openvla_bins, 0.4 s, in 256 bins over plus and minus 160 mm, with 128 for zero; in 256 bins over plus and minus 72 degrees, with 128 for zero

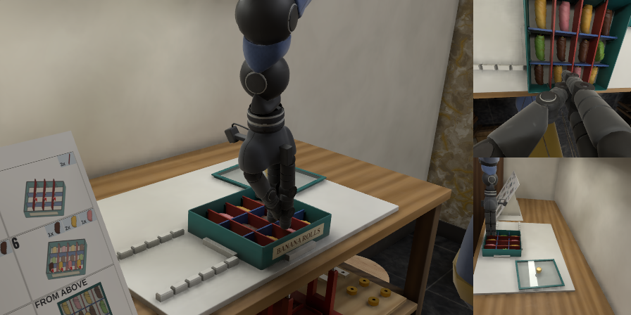R 56 104 1023, 5 88 47, 69 -37 62, 0, tips 0 27 174, 15 28 191, -15 27 191. Base. Camera 533, 5 -94 -34

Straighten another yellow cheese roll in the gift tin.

128 127 127 128 128 127 0 128 129 125 128 132 129 128 134 129 128 128 128
